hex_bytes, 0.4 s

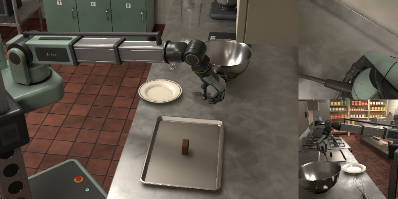R 207 953 1449, -21 96 17, 97 22 -5, 15, tips 15 31 124, 22 64 126, 4 59 124, -12 50 117. Camera 1073, -1 55 84, 100 2 0

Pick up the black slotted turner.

6E58419E4C336B38FBFD27F77EF800800800800800800800800800800
